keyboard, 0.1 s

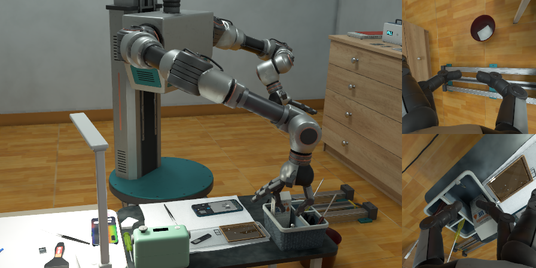R 265 634 1239, -8 100 3, -93 -9 35, 24, tips 0 -21 145, 23 103 129, 0 20 147, -23 103 129. L 366 573 1836, 42 85 -31, -91 40 -13, 23, tips 0 21 129, 23 -102 129, 0 -20 131, -23 -103 129. Camera 748, 1 32 95, 100 -2 0

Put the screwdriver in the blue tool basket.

R> r13
